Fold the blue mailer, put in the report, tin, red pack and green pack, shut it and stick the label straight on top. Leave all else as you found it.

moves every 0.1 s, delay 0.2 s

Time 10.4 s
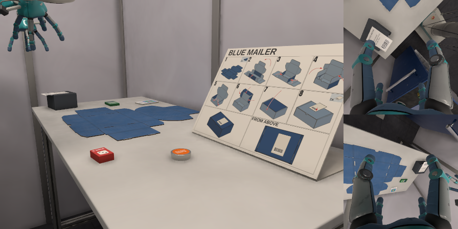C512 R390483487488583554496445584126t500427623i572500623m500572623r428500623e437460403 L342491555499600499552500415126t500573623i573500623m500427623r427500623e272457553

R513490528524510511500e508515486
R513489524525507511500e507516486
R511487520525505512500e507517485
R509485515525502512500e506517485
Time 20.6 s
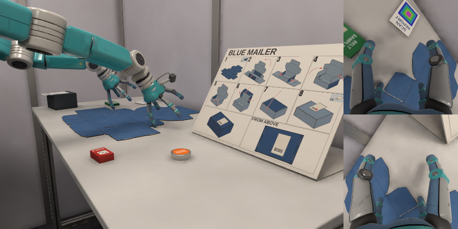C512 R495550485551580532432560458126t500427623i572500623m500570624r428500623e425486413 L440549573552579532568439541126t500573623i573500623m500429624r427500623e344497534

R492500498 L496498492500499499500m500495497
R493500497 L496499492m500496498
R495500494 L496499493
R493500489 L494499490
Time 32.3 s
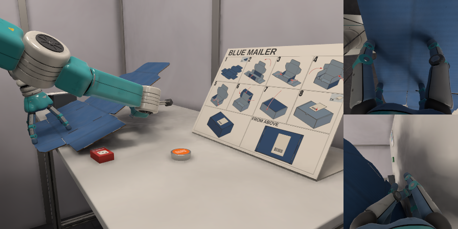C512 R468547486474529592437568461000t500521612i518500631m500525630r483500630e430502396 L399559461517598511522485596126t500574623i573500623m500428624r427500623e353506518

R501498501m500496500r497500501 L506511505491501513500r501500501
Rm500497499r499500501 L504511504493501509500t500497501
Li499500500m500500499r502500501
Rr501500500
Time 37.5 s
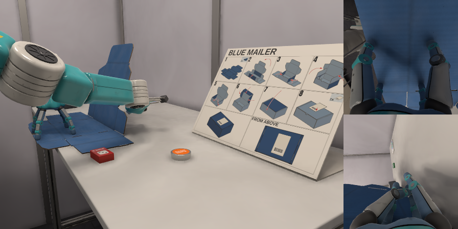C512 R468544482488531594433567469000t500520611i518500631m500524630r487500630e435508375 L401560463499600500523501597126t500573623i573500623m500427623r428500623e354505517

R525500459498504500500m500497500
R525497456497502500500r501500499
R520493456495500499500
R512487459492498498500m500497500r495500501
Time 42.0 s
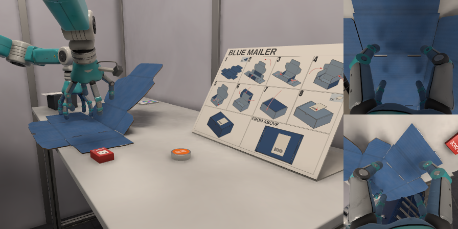C512 R442533436497592539415518451097t500445623i555500623m500555623r443500623e448462346 L406553504498600501520500598105t500559623i561500623m500441623r439500623e342496537

R465504503497511497500t500502500i495500500m500496500r505500500 L500506512t500488500i481500499m500519499r519500499
R457505505497515496500t500503500i495500500m500494500r505500500 L500512504t500501500i501500500m500499500r500500499
R452507509498517495500t500503500i495500500r505500500e501516547 L500513500t500504499i506500499m500491499r493500499
R451509513499518495500t500503500i495500500m500495500r505500500 L499511499t500507499r489500499
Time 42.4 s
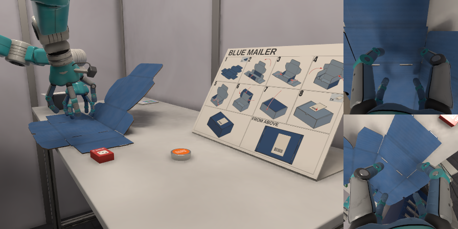C512 R426535438510594533408521467088t500448623i549500623m500549623r449500623e449465357 L407557511499600501520499598083t500551624i548500624m500455624r453500624e340496538

R452512518501519495500t500503500r505500500 L499508500
R455515522503519495500t500504500i497500500m500497500r505500500 L499507499
R459515524504518496500e475533561 L499507499m500495501
R462515524505517496500t500504500i498500500m500498500e471529555 L499507499501499500500i502500499m500495500
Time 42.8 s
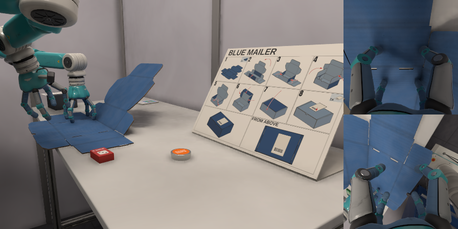C512 R408539444524592530405528490081t500451623i545500623m500545623r454500623e447473376 L407559511499600501520500598099t500558623i557500623m500445623r443500623e340497537

R467513520505515497500t500502500i496500500m500496500r504500500 L498507499m500494500
R474509516504512497500t500509499i486500498m500486498r513500498 Lm500493500r499500500
R479508514503509498500t500501500i499500500m500499500r501500500 Li502500500r499500500
R480508513502508498500t500501500 Lm500492500
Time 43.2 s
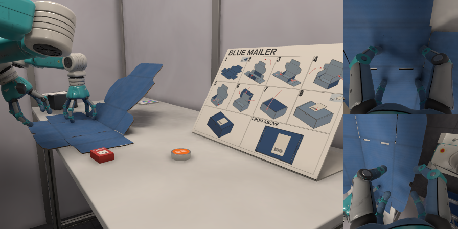C512 R392545454536589529407533514073t500455623i542500623m500542623r458500623e436486399 L407559511499600500520500598099t500558623i557500623m500445623r442500623e340497537

R487513509502506498500
R495520503 Lm500491500r499500500
R500522500 Li500500501
R501519500 Lm500491500
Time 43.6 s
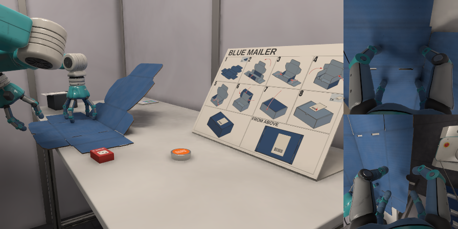C512 R386550458542586528410536525070t500458623i541500623m500541623r459500623e426493408 L407559511499600500520501598100t500558623i558500623m500444623r442500623e340497537

R500516500 Lm500490500
R500513500
R499508500 Lm500490499
hold
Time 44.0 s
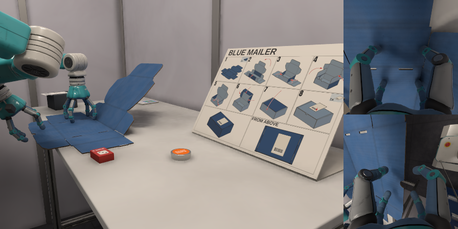C512 R386559458542586528410536525071t500458623i541500623m500542623r458500623e424499407 L407559511499600500520501598101t500558623i559500623m500444623r442500623e340497537

R500499499 Lm500489499
Li499500500
R500499500 Lm500497500r500500501
Lm500505501
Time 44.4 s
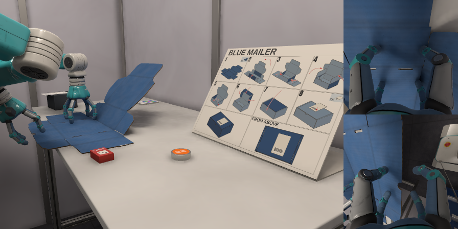C512 R386560458542586528410535525071t500458623i541500623m500542623r458500623e424499407 L407559511499600500520500598109t500558623i559500623m500435623r442500623e340497537

R503499503 Li498500501m500507501
R509499509e503493502 Lm500508501
R514499514 Li497500501m500509500
R514499513 Lm500510500
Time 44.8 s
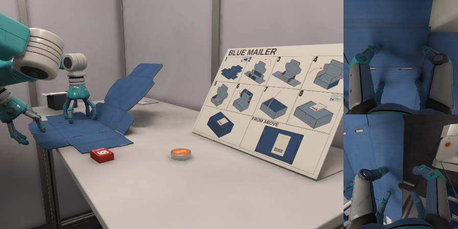C512 R387560459542586528410535525071t500458623i541500623m500542623r458500623e424499407 L407559511500600501520499598110t500558623i559500623m500435623r442500623e340497537

R511498508499500501500 Lm500509500
R508496505498500504500 L498507498m500508501
R506493504496500506500
R504491503495500508500 Li496500501
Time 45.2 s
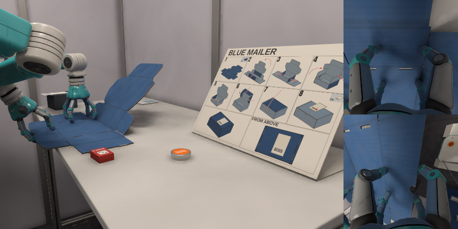C512 R392560464541587527409535524071t500458623i542500623m500542623r458500623e426496407 L407559511500600501520499598103t500558623i559500623m500441622r442500623e340497537

R503489503494500509500
R504488503494500510500 Lm500506502
R506486504493500511500i498500500
R508485506492500512500 Li495500501
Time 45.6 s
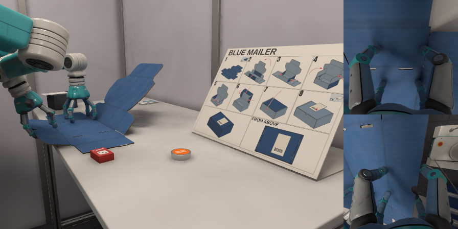C512 R393557464530593520406525522072t500458623i543500623m500543623r458500623e428494405 L407559511500600501519499598103t500558623i559500623m500442622r442500623e340497537

R509483507493500510500m500498500
R510481508497500506500i497500500 Lr501500500
R512481509 Li495500501
R515483510
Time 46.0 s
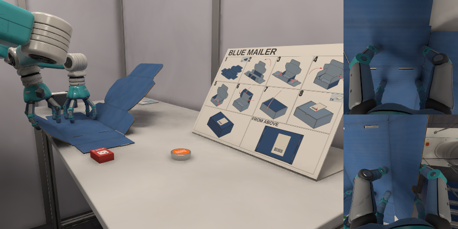C512 R396551467515598510403513520072t500458623i543500623m500543623r458500623e432490404 L407559511500600500519500598102t500558623i559500623m500442623r442500623e340497537

R517484512500501499500i497500500m500498500 Li494500501m500505502
R518486513502501497500 Lr501500500
R518489513504500495500m500497500
R518493513505500493500i496500500
